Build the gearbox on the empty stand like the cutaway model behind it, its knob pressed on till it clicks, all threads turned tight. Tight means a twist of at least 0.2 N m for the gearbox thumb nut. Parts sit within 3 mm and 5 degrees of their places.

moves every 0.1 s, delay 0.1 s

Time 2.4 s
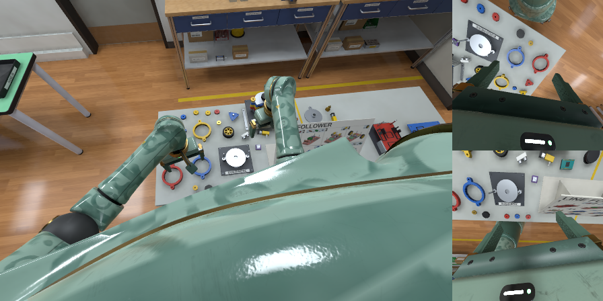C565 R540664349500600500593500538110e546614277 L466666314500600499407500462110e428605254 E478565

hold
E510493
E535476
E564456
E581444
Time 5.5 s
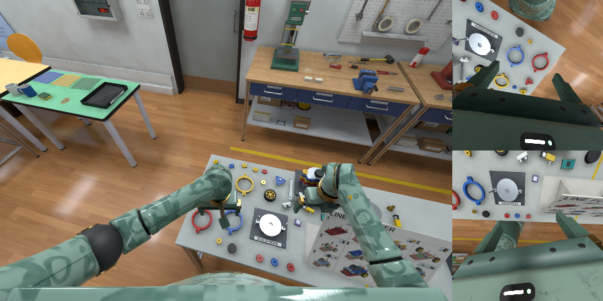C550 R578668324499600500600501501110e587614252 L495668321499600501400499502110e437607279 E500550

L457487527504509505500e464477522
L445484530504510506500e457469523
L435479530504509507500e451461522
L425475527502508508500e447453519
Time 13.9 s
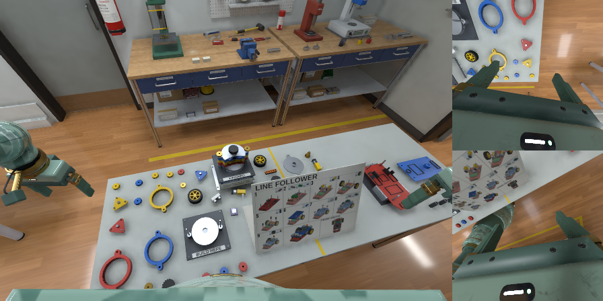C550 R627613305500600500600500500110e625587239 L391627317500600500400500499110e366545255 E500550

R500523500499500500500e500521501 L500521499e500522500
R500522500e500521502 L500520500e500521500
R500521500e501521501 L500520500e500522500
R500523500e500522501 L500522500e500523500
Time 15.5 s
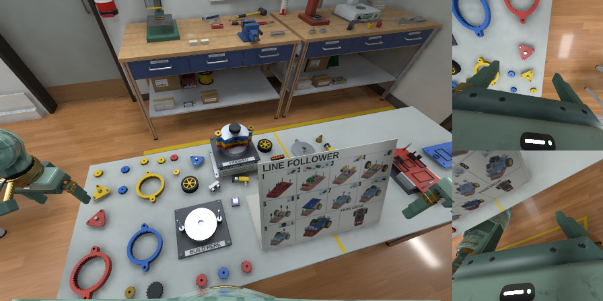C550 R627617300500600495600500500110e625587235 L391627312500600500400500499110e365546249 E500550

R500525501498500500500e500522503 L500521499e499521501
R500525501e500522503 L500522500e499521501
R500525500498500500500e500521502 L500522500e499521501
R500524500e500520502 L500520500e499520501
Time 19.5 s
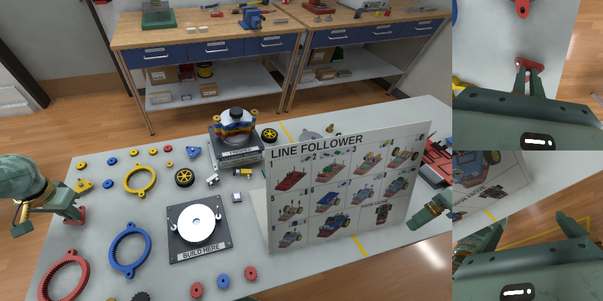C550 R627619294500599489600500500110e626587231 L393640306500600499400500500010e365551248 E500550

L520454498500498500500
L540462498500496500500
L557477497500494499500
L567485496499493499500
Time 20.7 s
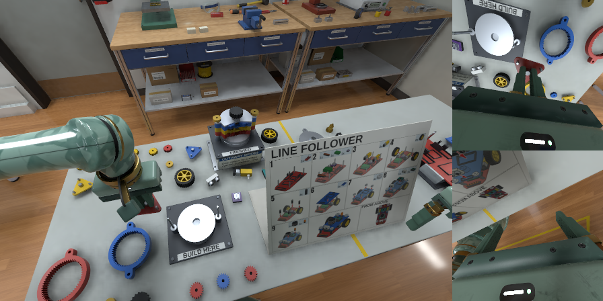C550 R627619294500599489600500500110e626587231 L459610303499600500403499475010e388560289 E500550

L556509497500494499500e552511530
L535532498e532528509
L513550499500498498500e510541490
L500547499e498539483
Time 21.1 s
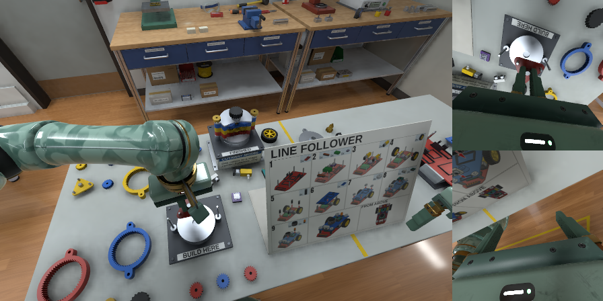C550 R627619294500599489600500500110e625587231 L481614302499600500405499468010e409563302 E500550

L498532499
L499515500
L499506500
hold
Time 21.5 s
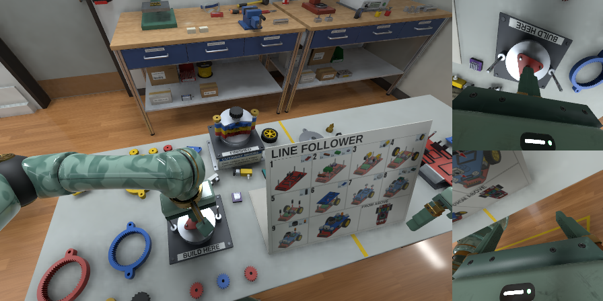C550 R627619294500599489600500500110e626587231 L481629301500600500406500467000e409575297 E500550

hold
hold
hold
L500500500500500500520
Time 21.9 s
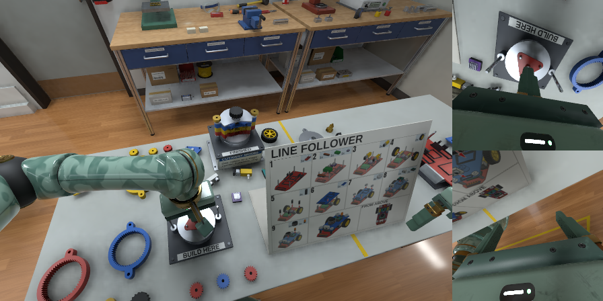C550 R627619294500599489600500500110e626587231 L481629301501600500406500467000e409575297 E500550

hold
hold
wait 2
L500502499500502500500
L500507499500505500500
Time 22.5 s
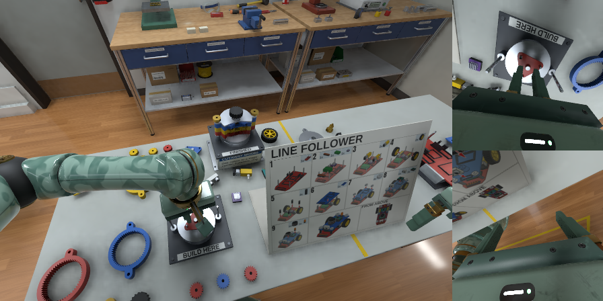C550 R627619294500599489600500500110e626587231 L481629302501600500406500467020e409575297 E500550

L500510499500507500500
L500511499500508500500
L500508499500506500500
hold
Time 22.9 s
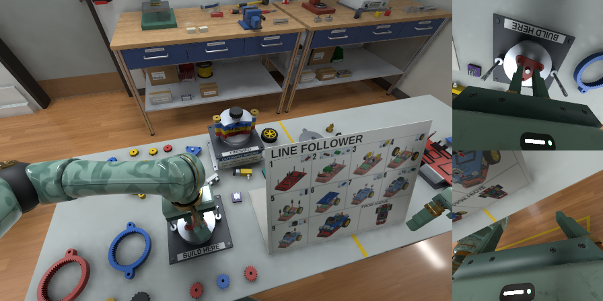C550 R627619294500599489600500500110e626587231 L481633301500600500403500476020e409578295 E500550

hold
L500499500500500500480
hold
hold
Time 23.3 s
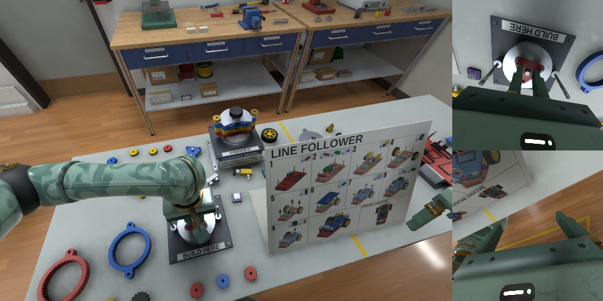C550 R627619294500599489600500500110e626587231 L481634301500600500402500478014e409578295 E500550

hold
hold
hold
L500500500501498500500
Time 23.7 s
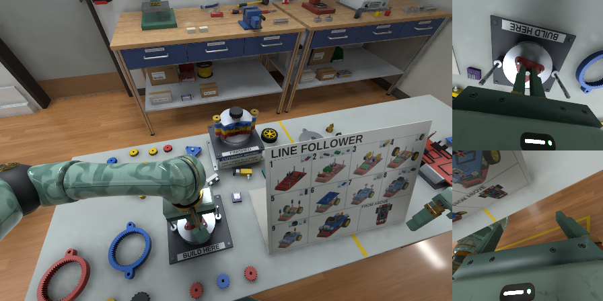C550 R627619294500599489600500500110e626587231 L481634301500600500402500478010e409578295 E500550

L500500500500494500500
L500500500500490500500
L500500500500488500500
L500501499500489500500
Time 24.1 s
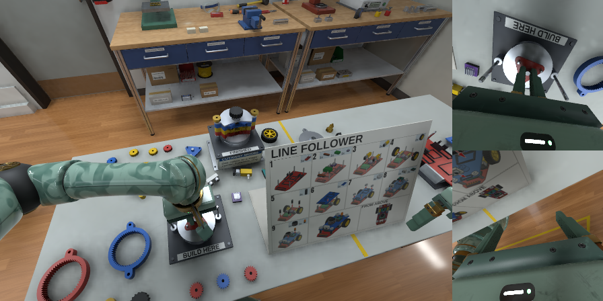C550 R627619294500599489600500500110e626587231 L481634301500600500405500468010e409578295 E500550

L500502499
L500500500500500500500
L500500500500501500500
hold
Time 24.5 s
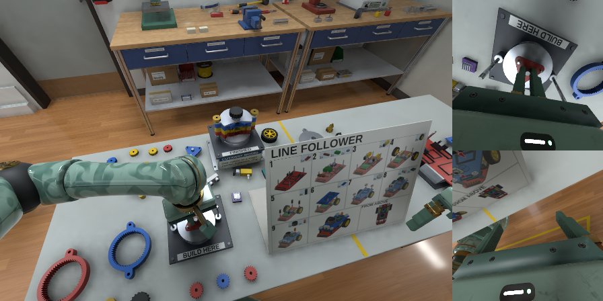C550 R627619294500599489600500500110e626587231 L481634301500600500408500462010e409578296 E500550

hold
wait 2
L500500500500500500510
L500500499500499499507
hold
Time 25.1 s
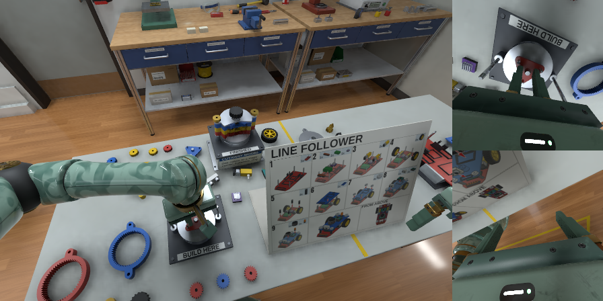C550 R627619294500599489600500500110e626587231 L481634301500600500408500462020e409577296 E500550

L499493499
L500484500
L500467500
L500450500
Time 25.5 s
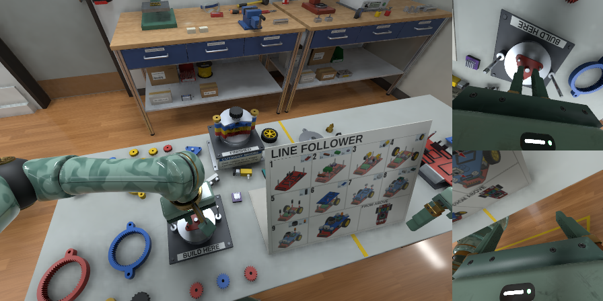C550 R627619294500599489600500500110e626587231 L481629301501600500408501461017e409576296 E500550

L493452513500504501500
L483472534500511501500e488482500
L475491550500517500500e484501491
L471506557500519500526e488510489
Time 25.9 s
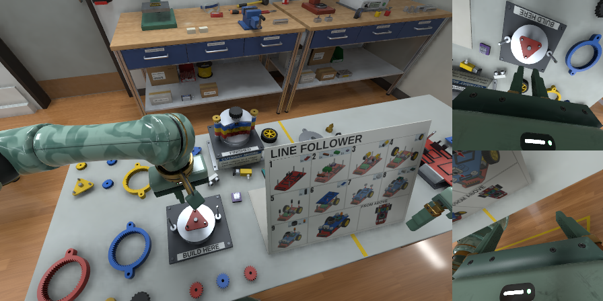C550 R627619294500599489600500500110e626587231 L476614311501600500404501471017e406563301 E500550

L470512560500520500500e494513492
L471513561501520501500e501513495
L471514560501520501500
L470514560501520500500
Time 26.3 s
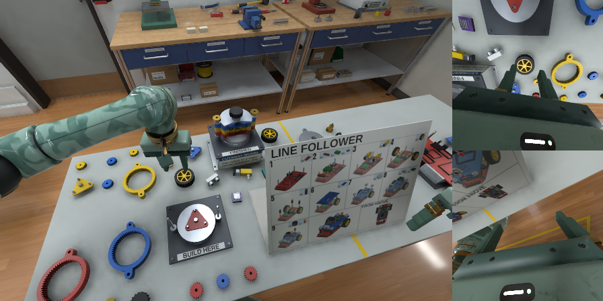C550 R627619294500599489600500500110e626587231 L464618336501600499400501499043e403568297 E500550

L470515561501520500500
L471514561502520500500
L473517557502519501500
L475522551502517501500
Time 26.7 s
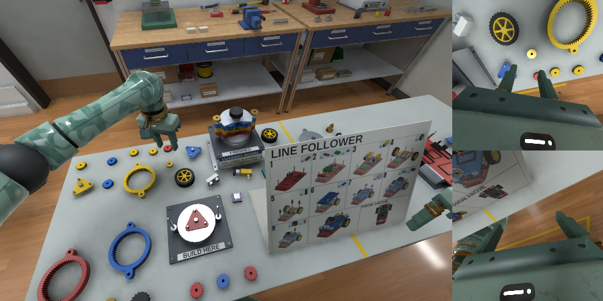C550 R627619294500599489600500500110e626587231 L452625361501600499404502528043e411571300 E500550

L482525537502512501500
L491525518502506501500
L497518506
L499509501
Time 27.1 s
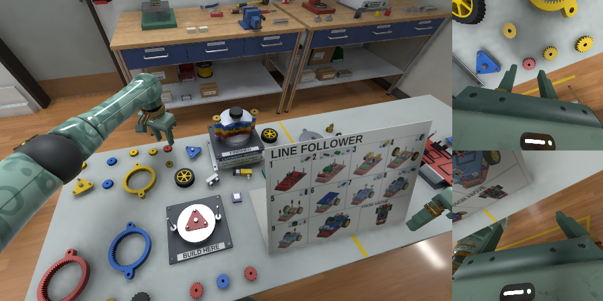C550 R627619294500599489600500500110e626587231 L445635373501600499409501542043e425570305 E500550

hold
hold
L500499500500500500500
hold
hold
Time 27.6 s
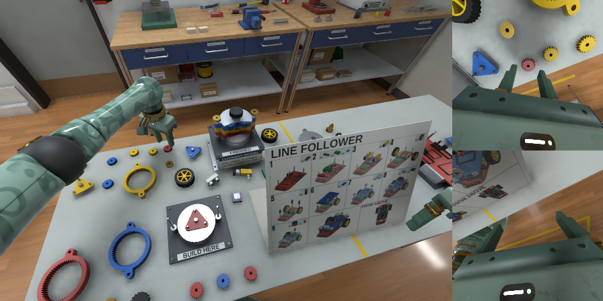C550 R627619294500599489600500500110e626587231 L445636374500600500409500542043e425571305 E500550

L500503500
L500508500
L500514499
L499517499
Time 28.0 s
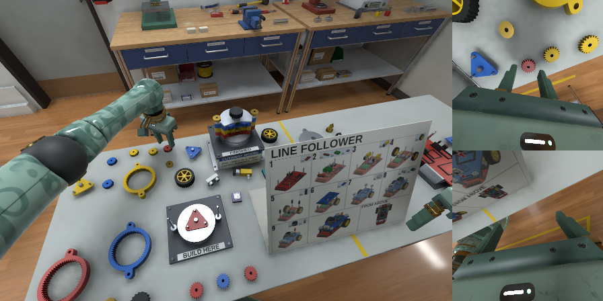C550 R627619294500599489600500500110e626587231 L445638374501600500409501542043e427571305 E500550

L499515499
L499510500
L499505500
hold
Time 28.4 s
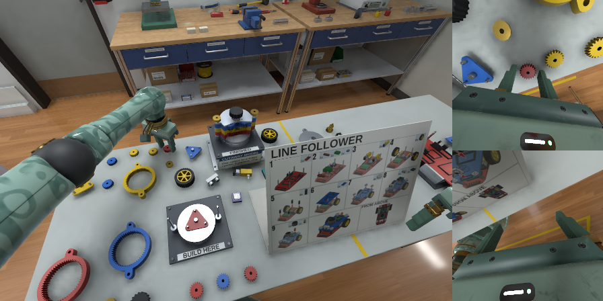C550 R627619294500599489600500500110e626587231 L445644374500600500409501542043e429572305 E500550

hold
L500499500500500500460
L500499500500500500460
L500499500500500500460
L500500499500500500490
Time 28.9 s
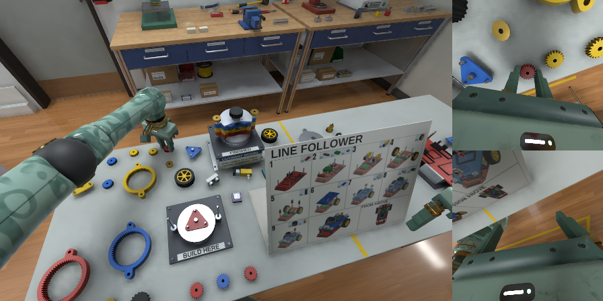C550 R627619294500599489600500500110e626587231 L445644374500600500409500542027e430572305 E500550

L500499499500500500490
L500499499500500500490
hold
L500500500
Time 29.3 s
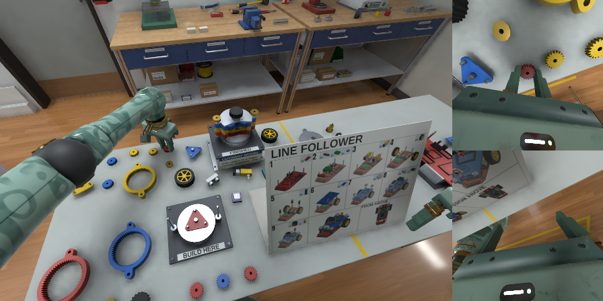C550 R627619294500599489600500500110e626587231 L445644374500600500409500542027e430573305 E500550

hold
hold
hold
L500491500
L501480499
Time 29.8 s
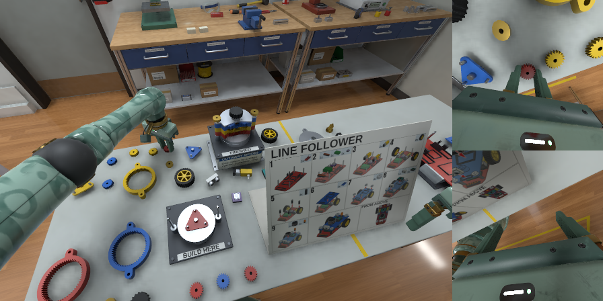C550 R627619294500599489600500500110e626587231 L445644374500600500409500542027e430572305 E500550

L503465496
L510456490500499500500
L524461478500496500500
L538473467499494500500e484500495
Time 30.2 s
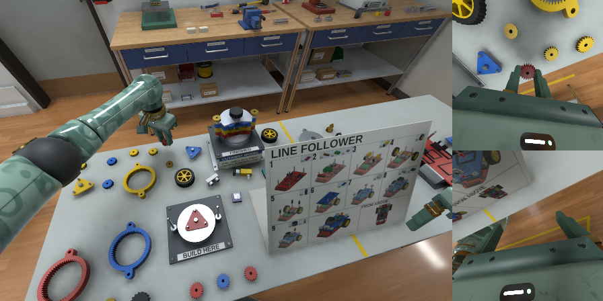C550 R627619294500599489600500500110e626587231 L447631372500600501409500542027e422571304 E500550

L545482461499494499500
L548483459499494499500
L548484458498493500500
L547484459498493500500
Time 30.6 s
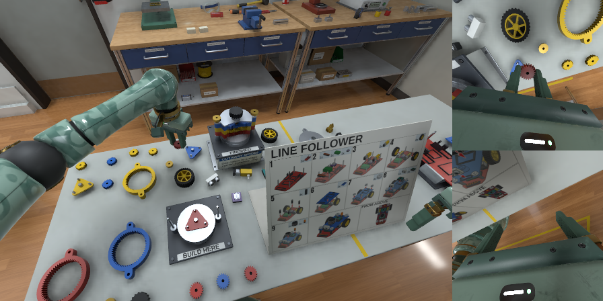C550 R627619294500599489600500500110e626587231 L465621358500600501406500533027e417571302 E500550

L545485461499494500500
L543486463499494499500
L532489472499495499500
L521493482
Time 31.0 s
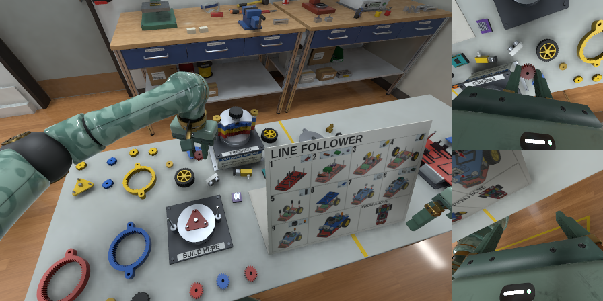C550 R627619294500599489600500500110e626587231 L483615342500600501403500524027e421568305 E500550

L510496492499499500500
hold
L501500499
L500500499
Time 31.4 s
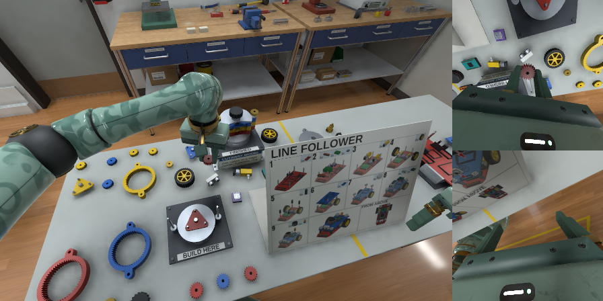C550 R627619294500599489600500500110e626587231 L489613337500600500402500522027e424566307 E500550

B499500501
B495496507
B486490519
B477484533
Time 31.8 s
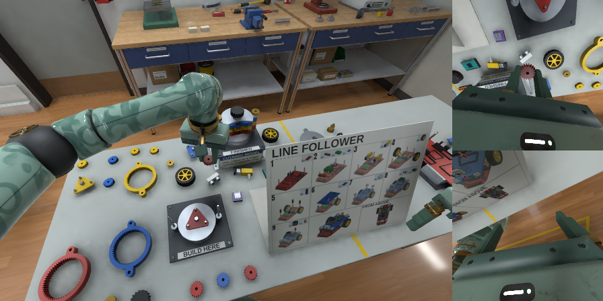C550 R627619293500599489600500500110e626587230 L489613337500600499402501522027e425566307 E500550

B470479544
B467476549
B465475550
B468477546
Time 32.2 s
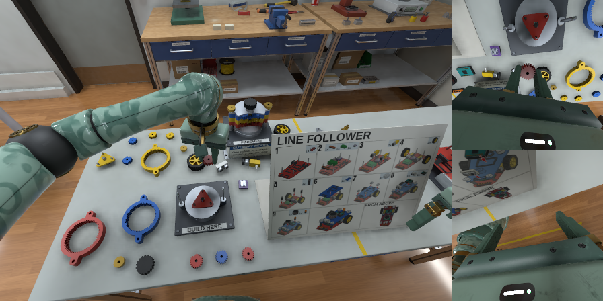C550 R627619294500599489600500500110e625587230 L489613337500600500402500522027e425566310 E500550

B474482537
B482488526
B492494512
hold
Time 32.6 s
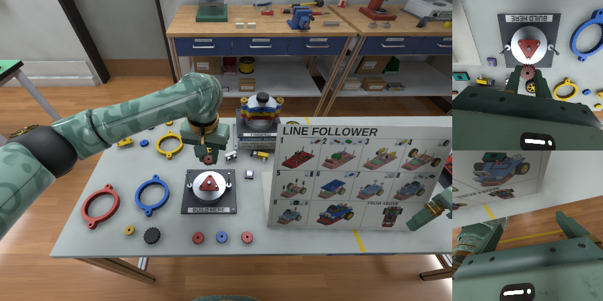C550 R627619294500599489600500500110e625587231 L489613337500600500402500522027e424566308 E500550

hold
hold
hold
hold
